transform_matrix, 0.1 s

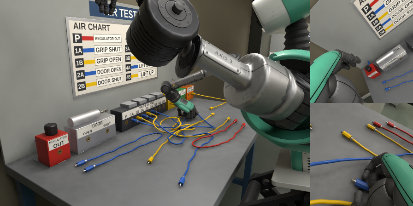R 540 -329 -1, 10 -35 -93, -97 -23 -2, 14, tips 18 26 106, 17 66 108, 6 43 74, -10 40 66, -22 39 60. L 470 239 487, 0 0 -100, -100 0 0, 96, tips 15 12 123, 21 -106 124, 4 -106 125, -13 -107 122, -28 -104 102. Base. Camera 37 737 404, 54 -80 -27, -83 -56 0
right matrix: 0.205 -0.974 0.098 0.540 -0.910 -0.226 -0.347 -0.329 0.360 -0.018 -0.933 -0.001; gripper: 0.014; thumb: 0.018 0.026 0.106; index: 0.017 0.066 0.108; middle: 0.006 0.043 0.074; ring: -0.010 0.040 0.066; little: -0.022 0.039 0.060
left matrix: 0.000 -1.000 -0.003 0.470 -1.000 0.000 0.001 0.239 -0.001 0.003 -1.000 0.487; gripper: 0.096; thumb: 0.015 0.012 0.123; index: 0.021 -0.106 0.124; middle: 0.004 -0.106 0.125; ring: -0.013 -0.107 0.122; little: -0.028 -0.104 0.102
base: 0.000 0.000 0.000

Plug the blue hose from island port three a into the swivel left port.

right matrix: 0.205 -0.974 0.096 0.539 -0.910 -0.226 -0.347 -0.323 0.359 -0.016 -0.933 -0.002; thumb: 0.017 0.026 0.106; middle: 0.006 0.043 0.075; ring: -0.010 0.040 0.065; little: -0.021 0.039 0.059
left matrix: 0.000 -1.000 -0.003 0.470 -1.000 0.000 0.000 0.239 0.000 0.003 -1.000 0.487
